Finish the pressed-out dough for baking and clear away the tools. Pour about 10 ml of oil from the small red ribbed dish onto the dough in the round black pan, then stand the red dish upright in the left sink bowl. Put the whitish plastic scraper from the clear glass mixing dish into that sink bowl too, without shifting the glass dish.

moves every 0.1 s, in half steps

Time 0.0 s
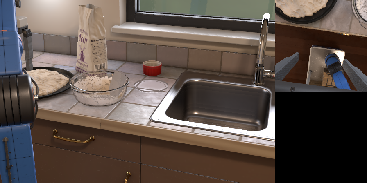C522 R393613574500600500594500466128

R498498499
R505498503
R515498510
R533500524502500499500
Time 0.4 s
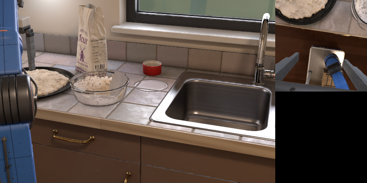C522 R395614576499600500594501466128

R554502542504502499485
R572502553505502497500
R580502562507502496460
R585504564509502496460
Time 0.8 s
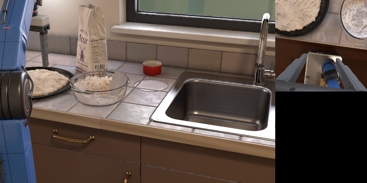C522 R411615588500600504594501465073

R590502565509502496460
R590502565509504496465
R588502568509504496500
R588502566511504495500
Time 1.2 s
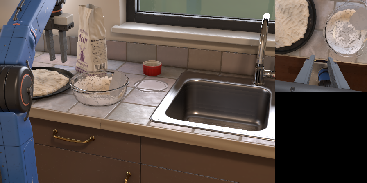C522 R430616603502599510593502463038

R590502565511502495500
R590502567511502495500
R588502568513504493500
R588502568513504493500
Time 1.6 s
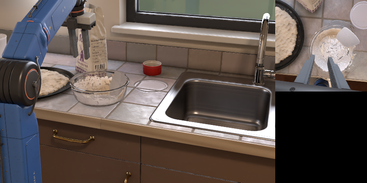C522 R449617617505598518592503461038

R588500566511504495500
R588504568511504495500
R586502568511504495500
R586502568511504495500
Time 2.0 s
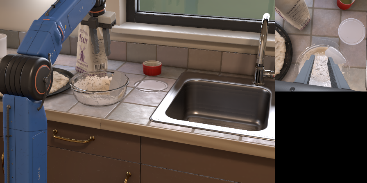C522 R468618632507597524591504459038

R588504568511504495500
R588504566511502495500
R586506566509502496500
R584508567509504496500
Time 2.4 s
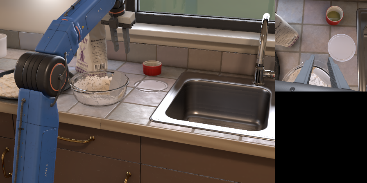C522 R487620647510595531590504457038

R584508567509504496500
R584510567510502497500
R584514569
R582518569503502497500
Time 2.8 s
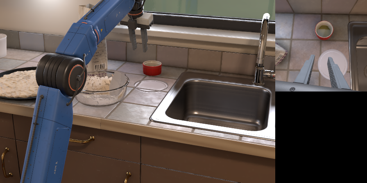C522 R506624662511593535590506456038

R580524568503502497500
R568528563
R559536559
R539534546
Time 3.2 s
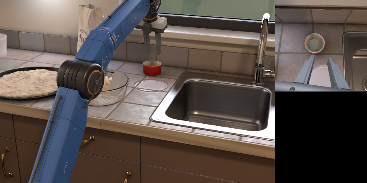C522 R519630674512593535589506456038

R520528530
R505512513
hold
hold
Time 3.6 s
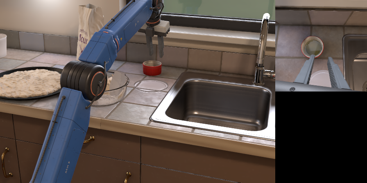C522 R522635678512593536589505456038

hold
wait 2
R496492499
hold
R496494499
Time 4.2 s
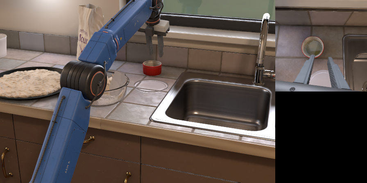C522 R522635678512593536589505456038

hold
hold
R501502502
R504512507
R510528516
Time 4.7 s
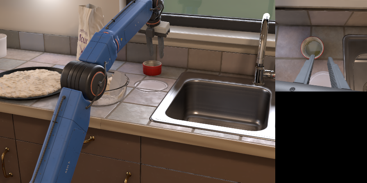C522 R523637680512593536589505456038

R514540523
R516552531
R515552533
R512546530
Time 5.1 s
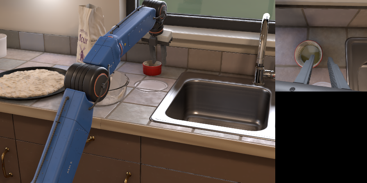C522 R526649686512593536589505456038

R508536523
R504522514
R503514510
hold
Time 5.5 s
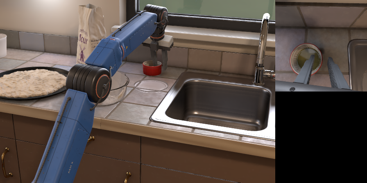C522 R528654689512593536589505456038

hold
R498494499
R498496499500500500462
hold
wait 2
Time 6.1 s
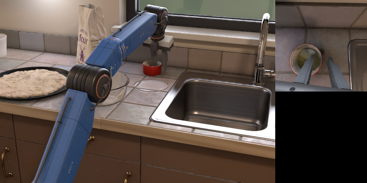C522 R528654690512593536589505456030

hold
hold
hold
hold
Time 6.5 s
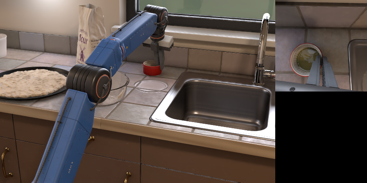C522 R528654690512593536589505456007

hold
hold
R495486495
R491474490
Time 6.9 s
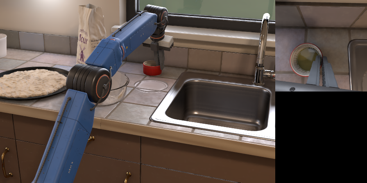C522 R528654689512593536589505456007

R480458480
R470446471
R456434458
R447430448501500502500
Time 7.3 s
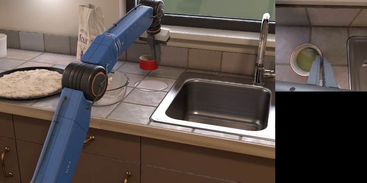C522 R522644684513593536589505456007

R437430440
R432434439498496501500
R428438438500494500500
R424442439501492502500
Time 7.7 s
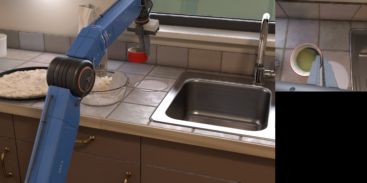C522 R510632672512593536590505457007

R422442438501492502500
R418448441498490501500
R415452444500488500500
R411458445500488500500
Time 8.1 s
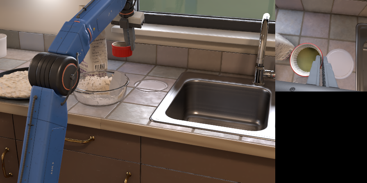C522 R492621658509593537593505465007

R408464448501488502500
R401470454499488502500
R399478460499488502500
R394486468500488500500
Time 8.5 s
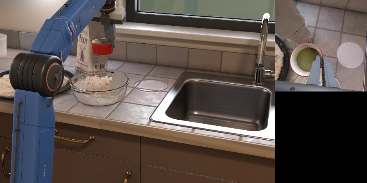C522 R471615648505593537596505473007

R391498479501486502500
R389506488501486502500
R393516501504486501500
R395522511508486500500
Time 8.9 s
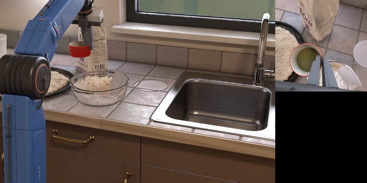C522 R451617645503593538598505481007

R398530521511488501500
R400534528513488501500
R403536534515488500500
R407538539515488500500
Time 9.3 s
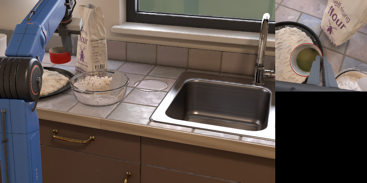C522 R427626651500589546599505491007

R408538543515488500500
R411538546515490500500
R417534545515492500500
R428530542513494501500
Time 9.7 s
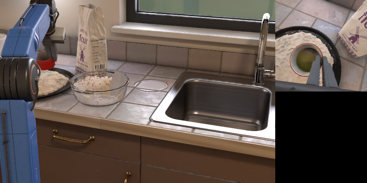C522 R409634660497584555600505498007

R448520532509494502500
R468510521
R486502510502498501500
R495498503502500501500
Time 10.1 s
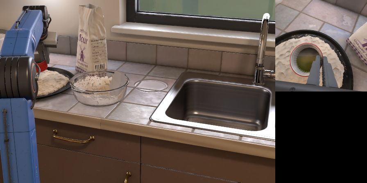C522 R401638665495581558600505501007

hold
hold
hold
hold
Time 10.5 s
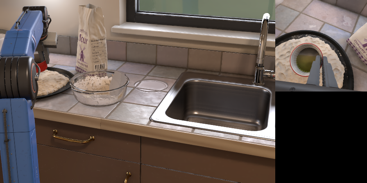C522 R401638665495581558600506501007

R501494498
hold
R501494498
hold
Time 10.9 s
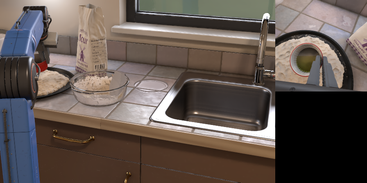C522 R401638665495581558600506501007

R499496498
hold
R498492499504498499500
R494488500510496497500
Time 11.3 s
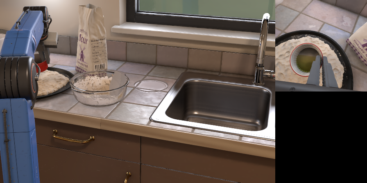C522 R401638665495581558600505501007

R491484498517492495500
R489478499526490495500
R488476501531488494500
R490476501533488491500
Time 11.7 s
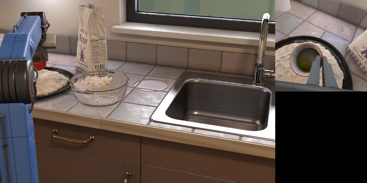C522 R400635665494572569600501508007

R492478500532488489500
R493476498532488489500
R493478498532490489500
R493476496533492491500
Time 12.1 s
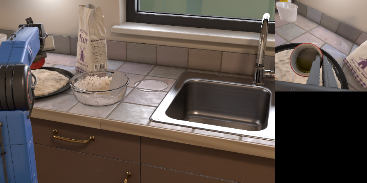C522 R398631666492551586598490516007

R494478493533494493500
R496480491534496495500
R497484488529496499500
R496486491525498500500
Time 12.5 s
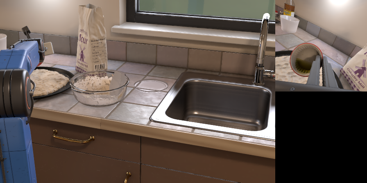C522 R397627664490530595597483516007

R496488493522498498500
R496488493520498499500
R498488492516500500500
R498490492515500500500
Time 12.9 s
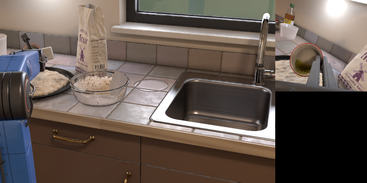C522 R397626663489516598597480514007

R497492495513500501500
R497494495510500499500
hold
hold
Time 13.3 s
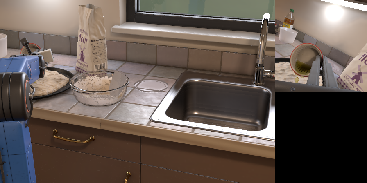C522 R397625662489509599597479513007

hold
hold
hold
hold
